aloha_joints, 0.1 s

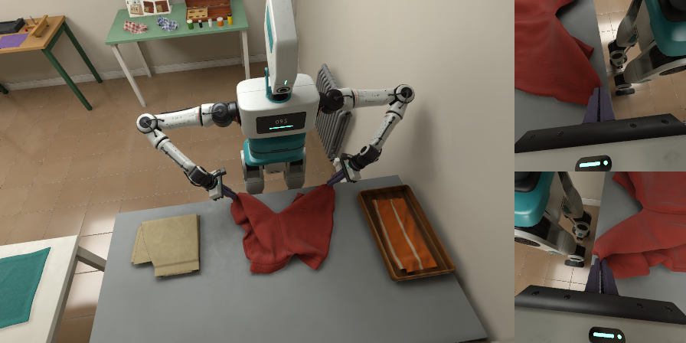R joints 58 92 -87 133 98 -54 -59, 255 -246 65, -5 48 -88, 100 1 -5, 4. L joints 54 91 -82 133 98 -54 -58, 254 244 65, -6 -47 -88, -100 2 6, 2. Torso joints 385. Base. Camera 886 -160 1143, -58 4 -82, 12 99 -4
[0.947, 1.593, -1.437, 2.325, 1.710, -0.948, -1.010, 0.02, 1.018, 1.608, -1.513, 2.326, 1.714, -0.934, -1.028, 0.03, 0.385, 0.000, 0.000, 0.000]

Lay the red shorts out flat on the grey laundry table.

[0.939, 1.592, -1.442, 2.324, 1.702, -0.941, -1.010, 0.00, 1.012, 1.598, -1.517, 2.317, 1.714, -0.940, -1.032, 0.01, 0.385, 0.000, 0.000, 0.000]
